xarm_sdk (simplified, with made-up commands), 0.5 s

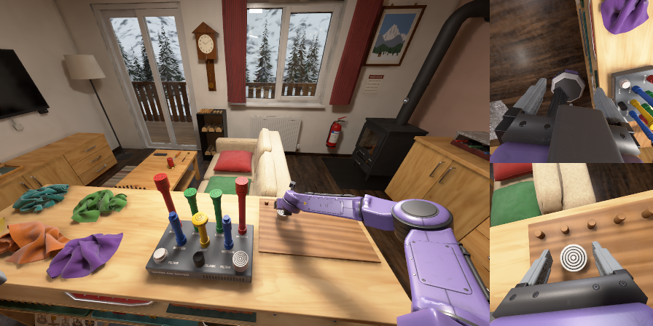R 639 -362 78, 56 -21 -80, -36 -93 0, 77. L 381 464 331, 0 0 -100, 72 -69 0, 94. Base. Camera 136 -23 709, 81 -22 -54, -26 -97 0
right.set_servo_cartesian([639.5, -362.0, 78.4, -179.7, -37.0, -21.3])
right.set_gripper_position(695)
left.set_servo_cartesian([380.8, 464.1, 330.5, -179.8, 0.0, 46.4])
left.set_gripper_position(850)
base.move(0.0, 0.0, 0.0)

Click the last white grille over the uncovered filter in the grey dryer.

right.set_servo_cartesian([639.4, -362.3, 39.2, -179.7, -37.0, -21.3])
left.set_servo_cartesian([380.9, 464.2, 330.4, -179.8, 0.0, 46.4])
